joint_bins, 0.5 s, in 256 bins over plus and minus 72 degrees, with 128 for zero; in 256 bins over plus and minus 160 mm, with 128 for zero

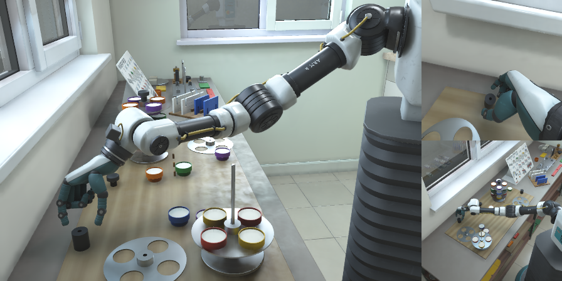R joints 39 43 50 25 -49 54, 565 -674 80, 43 18 -88, 37 -93 0, 35, tips 15 13 124, 15 81 126, 6 44 74, -10 40 66, -22 39 59. Torso joints 316. Base. Camera 1055 -165 504, -85 -37 -36, -40 92 -1

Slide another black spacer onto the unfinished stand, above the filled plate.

133 126 114 128 139 124 72 128 132 128 128 123 128 128 128 128 128 128 128 128 128 128 128 128 128 128
